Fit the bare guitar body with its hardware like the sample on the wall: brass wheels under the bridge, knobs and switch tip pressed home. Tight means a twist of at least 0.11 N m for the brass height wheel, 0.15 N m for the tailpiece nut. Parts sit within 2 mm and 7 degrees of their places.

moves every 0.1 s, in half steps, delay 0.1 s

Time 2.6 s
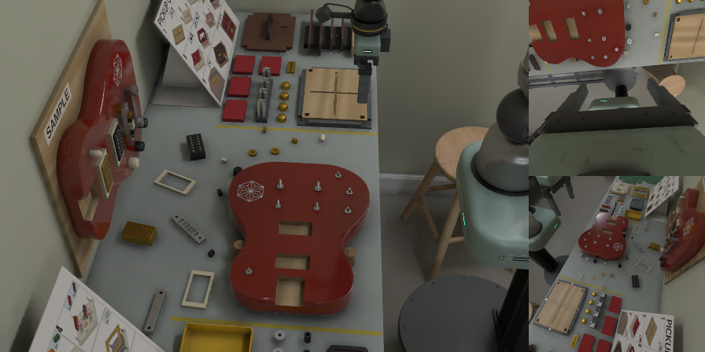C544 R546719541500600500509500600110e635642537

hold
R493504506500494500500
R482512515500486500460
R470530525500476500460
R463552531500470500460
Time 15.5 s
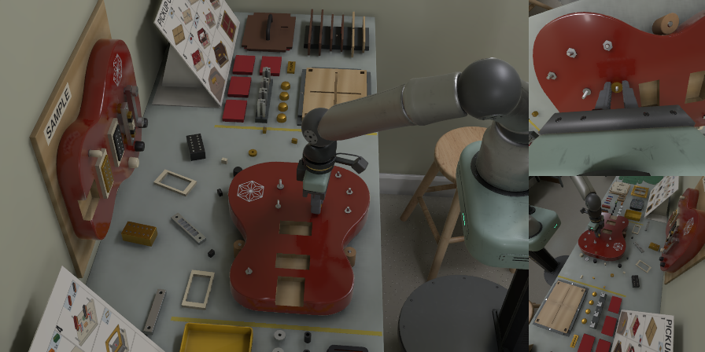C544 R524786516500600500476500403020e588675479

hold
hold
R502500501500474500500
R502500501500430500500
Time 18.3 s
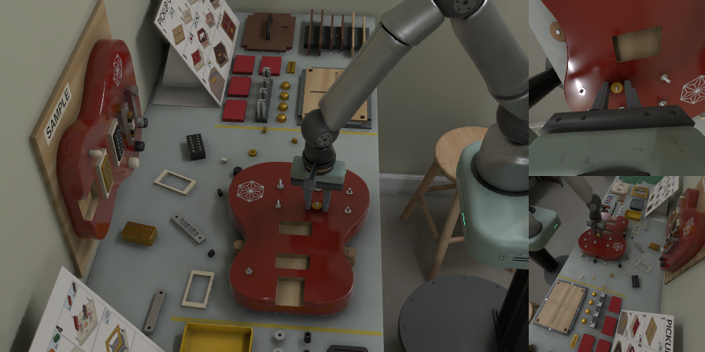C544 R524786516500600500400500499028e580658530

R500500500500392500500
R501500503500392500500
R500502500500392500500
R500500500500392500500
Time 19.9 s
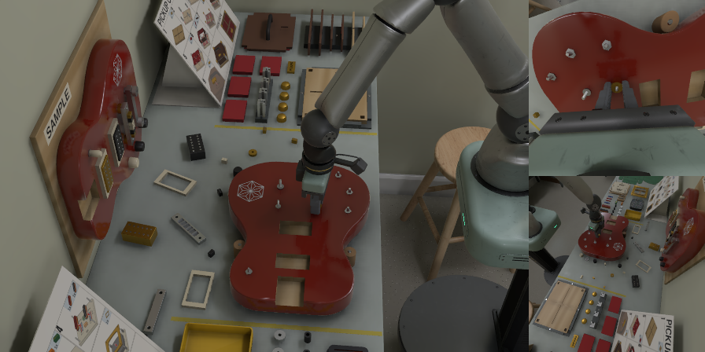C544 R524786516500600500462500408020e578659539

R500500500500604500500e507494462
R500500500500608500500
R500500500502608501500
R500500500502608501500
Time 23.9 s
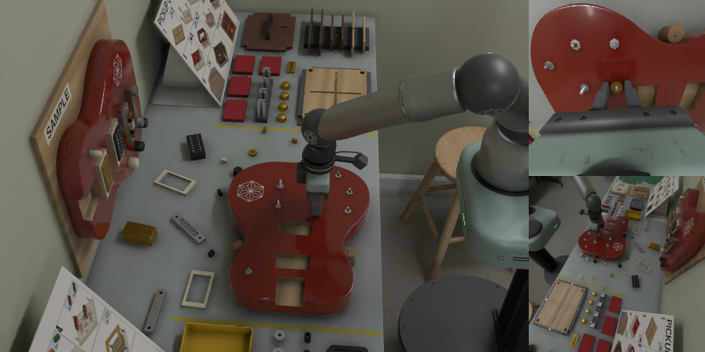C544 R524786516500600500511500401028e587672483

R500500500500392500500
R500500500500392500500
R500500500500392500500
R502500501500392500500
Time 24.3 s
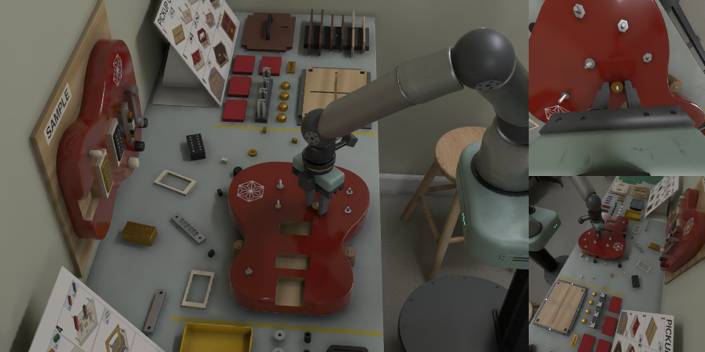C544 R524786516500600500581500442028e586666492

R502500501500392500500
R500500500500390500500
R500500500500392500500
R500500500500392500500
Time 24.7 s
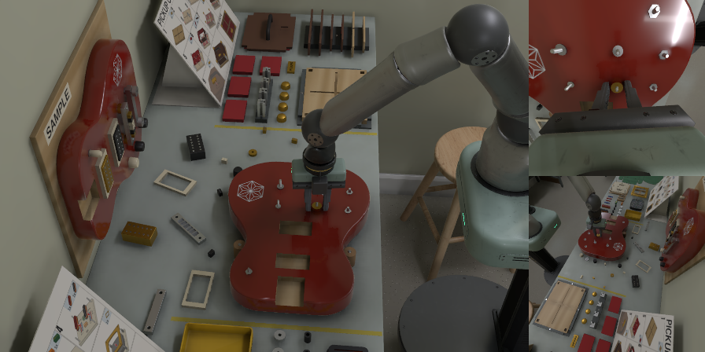C544 R524786516500600500598500522028e585662502

R500500500501392498500e494490534
R500500500501392498500
R500500500498392499500
R500500500498392499500
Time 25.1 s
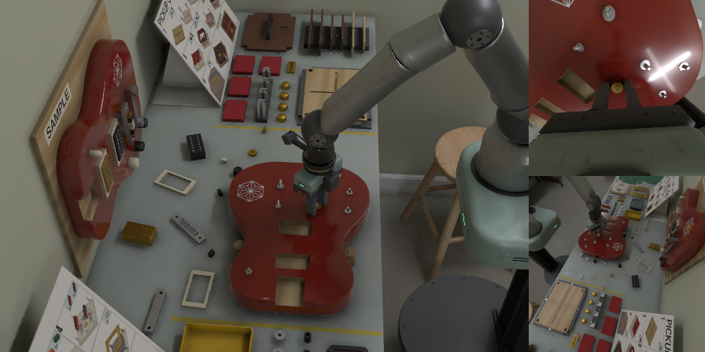C544 R524786516500600500549500587028e583660510

R500500500500392500500
R500500500500392500500e494494528
R499500502500392500500
R500500500500392500500
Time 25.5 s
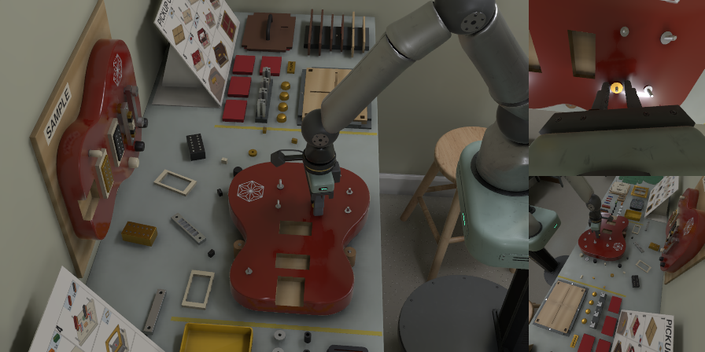C544 R524786516500600500467500595028e582658517

R500500500500392500500
R500500500500392500500
R500500500501394498500
R502500501501392498500
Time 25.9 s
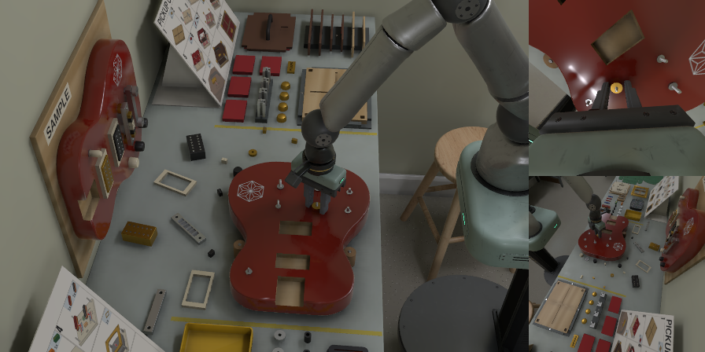C544 R524786516500600500408500540028e581658525

R500500500498392499500
R500500500498392499500e496502528
R500500500500392500500
R501500498500392500500
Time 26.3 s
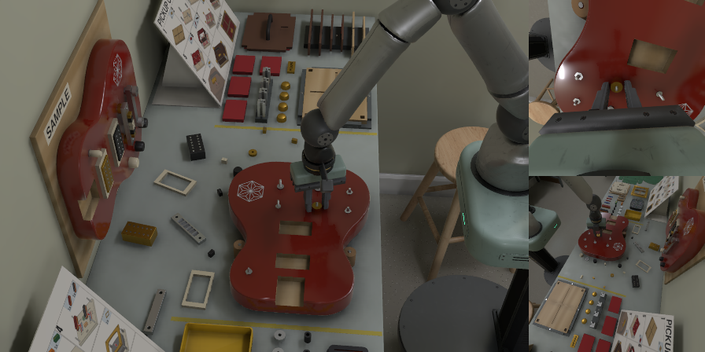C544 R524786516500600500409500458028e580658532

R500500500498392499500
R500500500498392499500
R500500500500400500500
R500500500500438500500
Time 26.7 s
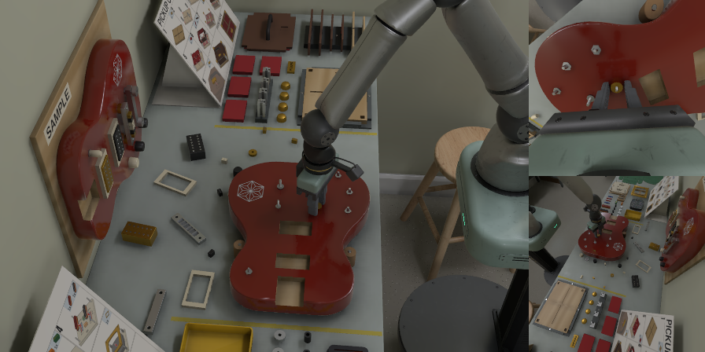C544 R524786516500600500468500405028e578659540

hold
hold
R500500500500500500473
hold
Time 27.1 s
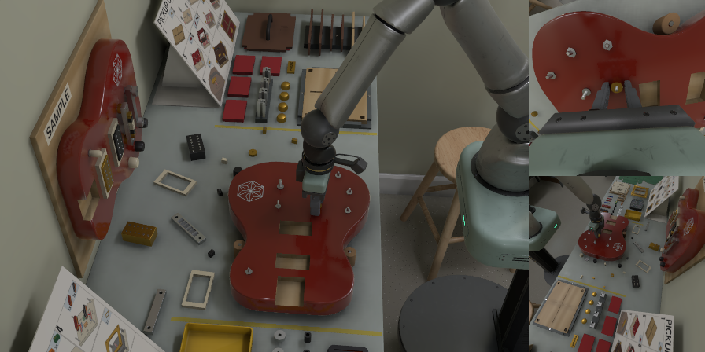C544 R524786516500600500477500403020e578659540

hold
hold
R500500500500508500500
R500500500500548500500
R500500500500588500500
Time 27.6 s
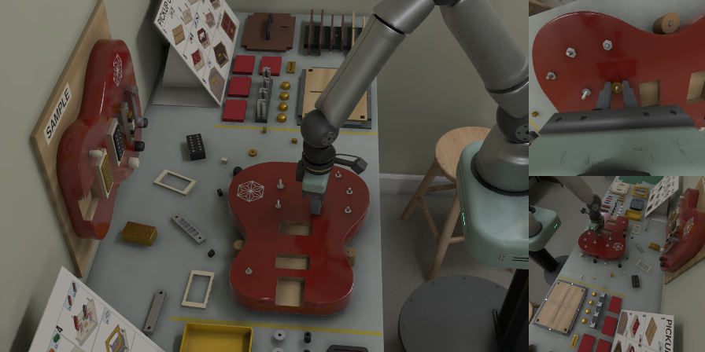C544 R524786516500600500470500405020e578659539

R500500500500606500500
R500500500502608501500e509494459
R500500500502608501500
R500500500500608500500
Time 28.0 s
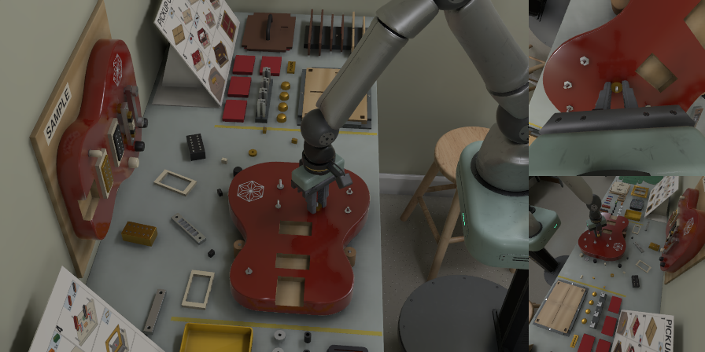C544 R524786516500600500410500456020e580658531

R500500500500608500500
R500500500502608501500
R500500500502608501500
R500500500500608500500
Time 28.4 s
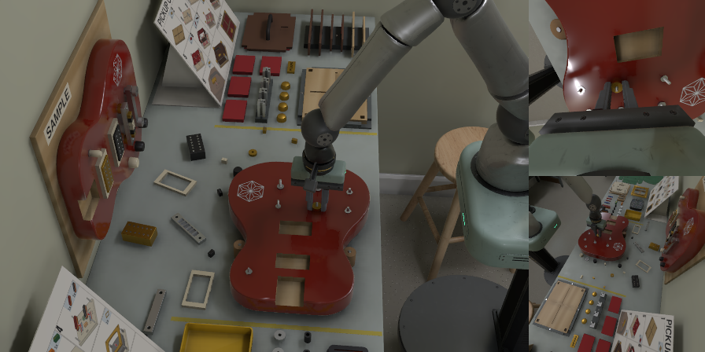C544 R524786516500600500407500537020e581658525

R500500500500608500500
R500500500500608500500e506504460
R500500500500608500500
R500500500502608501500
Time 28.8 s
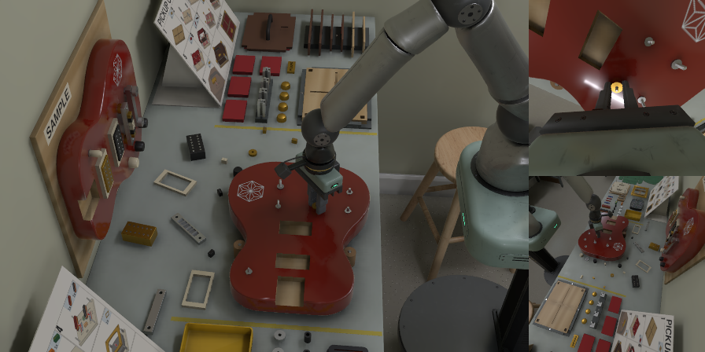C544 R524786516500600500465500594020e582658517

R498500499500608500500
R498500499500608500500
R500500500502608501500
R500498500500608500500
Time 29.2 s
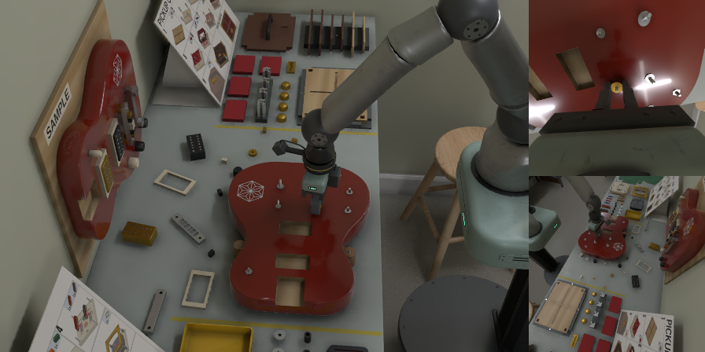C544 R524786516500600500546500589020e584660509

R499498502500610500500
R499498502500608500500
R499498502500608500500e506516453
R500498500503608499500
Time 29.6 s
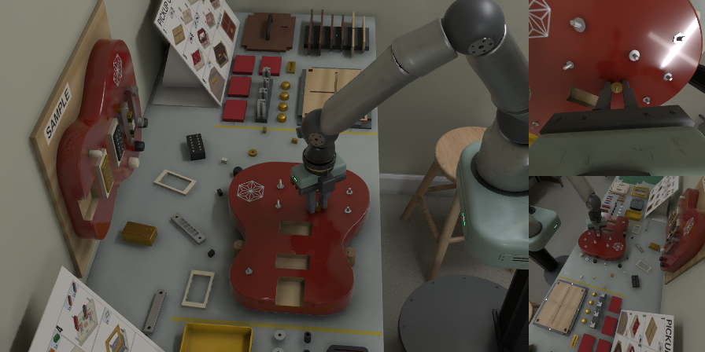C544 R524786516500600499597500525020e585662500

R500498500503608499500
R500498500500608500500
R499498502500608500500
R499498502502608501500
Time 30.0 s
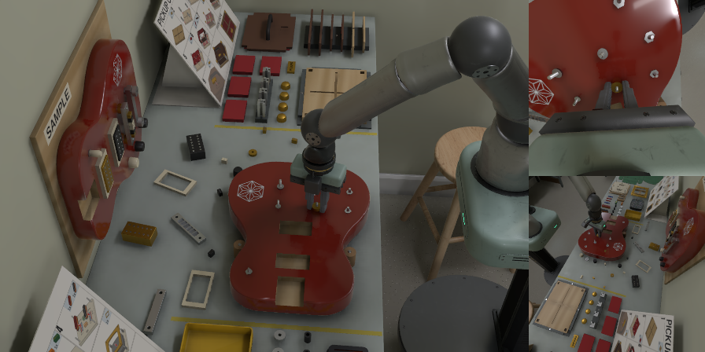C544 R524786516500600500583500445020e586667491

R500498500502608501500
R500498500500608500500
R500498500500608500500
R500498500502602501500e506534455
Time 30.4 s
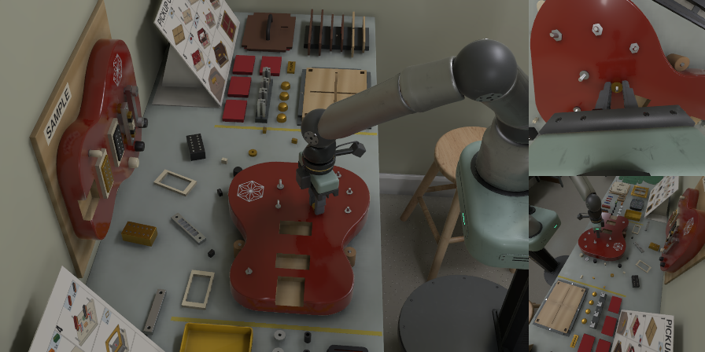C544 R524786516500600500515500401020e587673482

R500498500502562501500
R500498500500520500500
hold
hold
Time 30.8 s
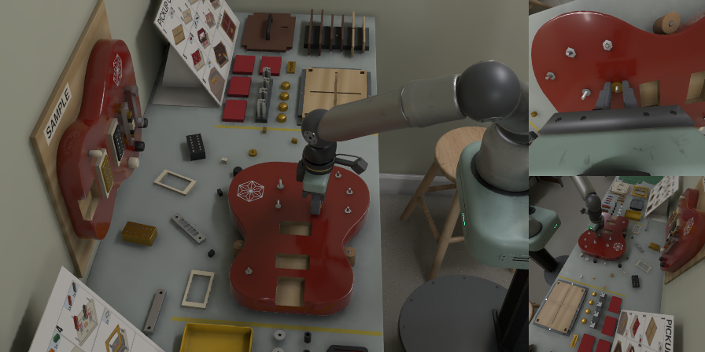C544 R524786516500600500477500403020e587676478

hold
hold
R500496500
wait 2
R500496500500500500510
R500496500500500500508
hold
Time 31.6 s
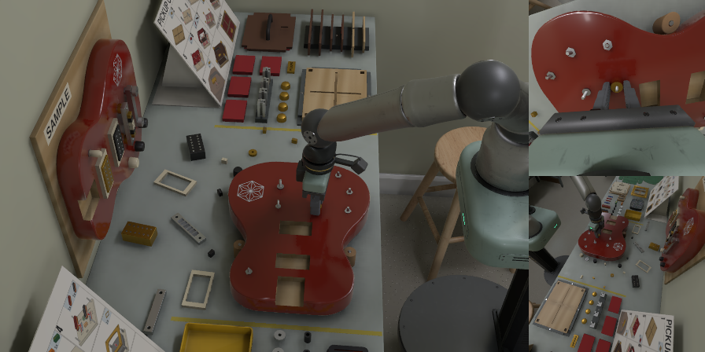C544 R524786516500600500477500403027e588675478

hold
R500500500500476500500
R500500500500430500500
R500500500500400500500
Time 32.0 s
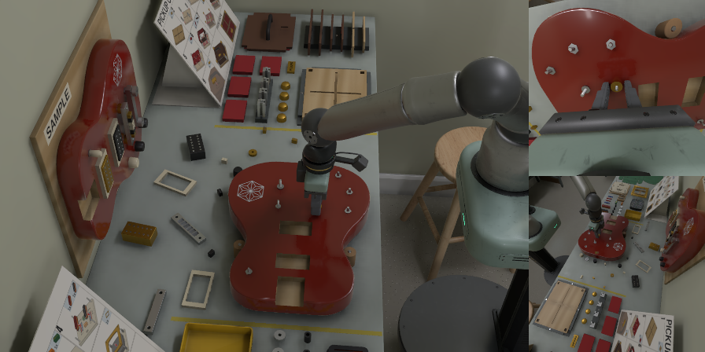C544 R524786516500600500502500400028e587673481

R500500500500392500500
R500500500500392500500e494476538
R500500500500392500500
R500500500500392500500
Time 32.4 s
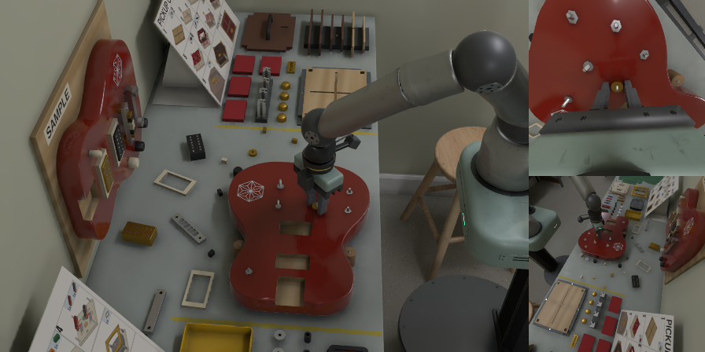C544 R524786516500600500575500434028e586667490

R500500500500392500500
R500500500500392500500
R502500501500392500500
R502500501501392498500
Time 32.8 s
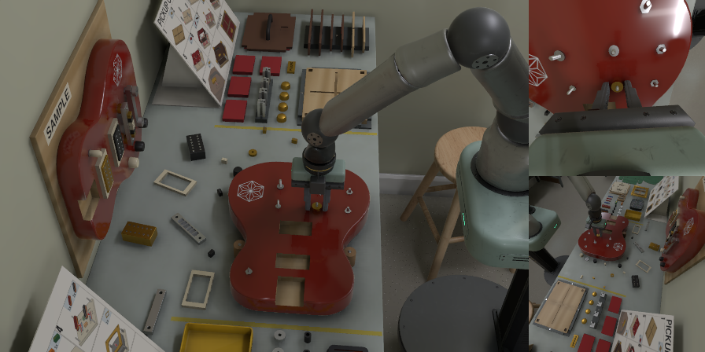C544 R524786516499600500599501512028e585662500

R500500500501392498500
R498500499498392499500e494490534
R500498500498392499500
R500500500500392500500
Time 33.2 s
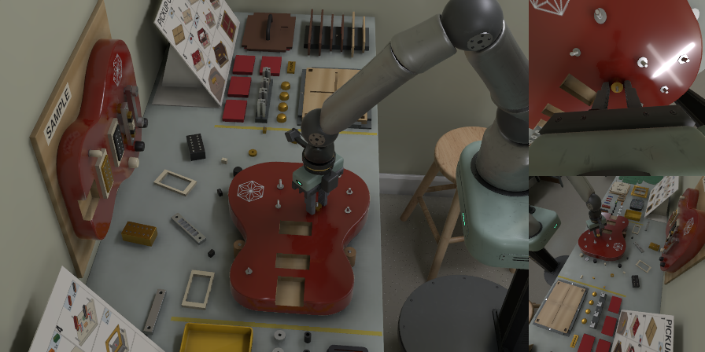C544 R524786516500600500558500582028e584660508

R500500500500392500500
R500500500500392500500
R502500501500392500500
R500500500500392500500
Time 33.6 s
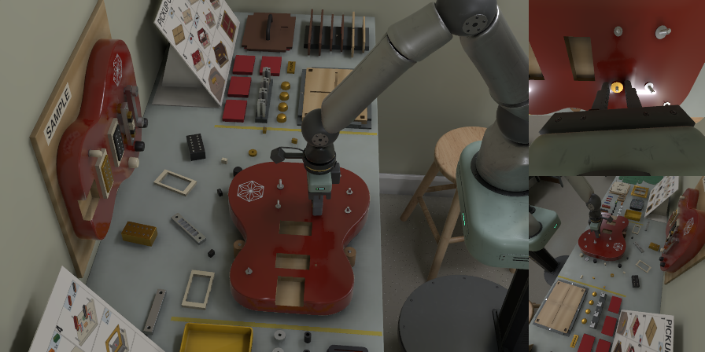C544 R524786516500600500478500598028e583658517

R500500500500392500500
R500500500501392498500
R500500500501392498500
R500500500498392499500e494500528
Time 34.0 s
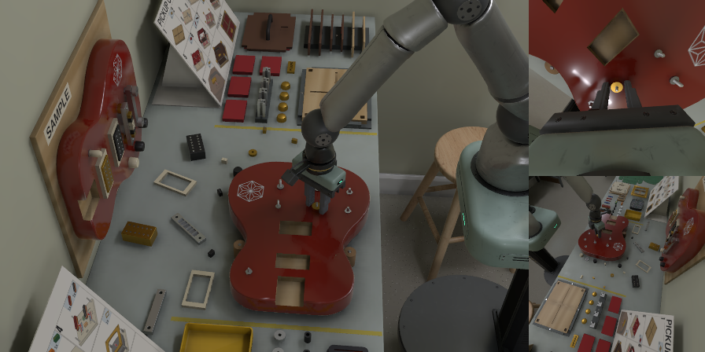C544 R524786516500600501413500549028e581658524

R500500500498392499500
R500500500500392500500
R500500500500392500500
R502500501500392500500
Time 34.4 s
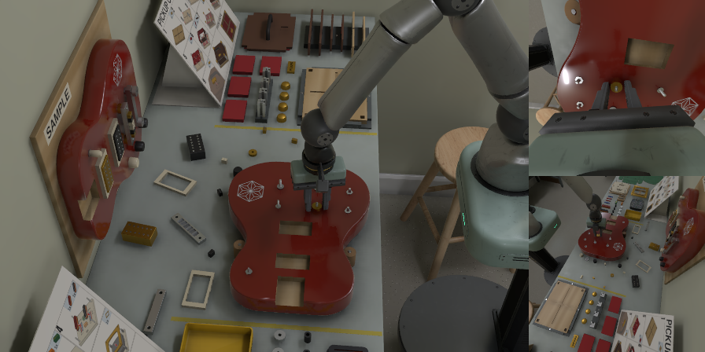C544 R524786516500600500405500468028e580658531

R500500500500392500500
R500500500498392499500
R500500500498392499500
R500500500500418500500
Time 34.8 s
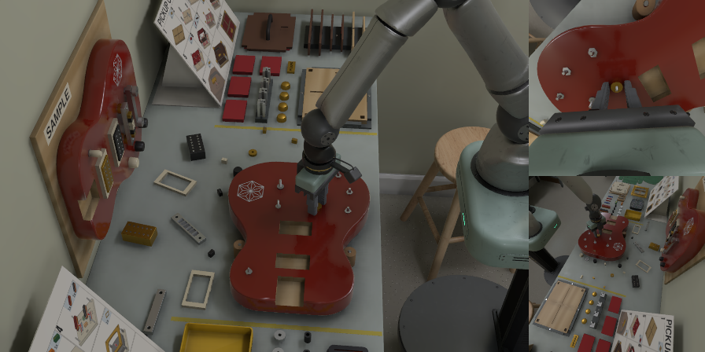C544 R524786516500600500461500408028e578659539

R500500500500462500500
hold
hold
R500502500500502500473
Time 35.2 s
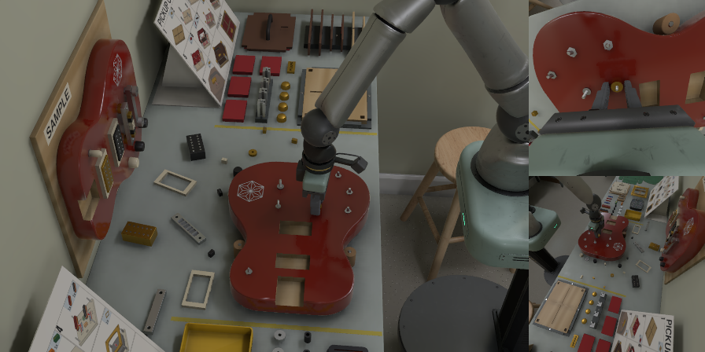C544 R524786516500600500477500403028e578659541

hold
R500500500500500500500
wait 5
R500502500
hold
hold
R500502500500546500500
R500502500500594500500e507494464
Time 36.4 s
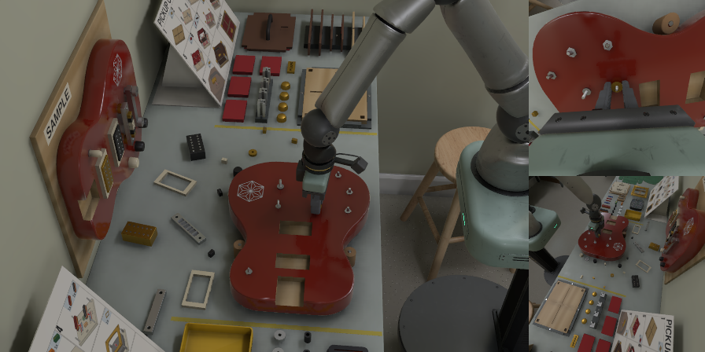C544 R524786516500600500472500404020e578659539

R500502500500608500500
R500502500502608501500
R500502500502610501500
R500502500500610500500
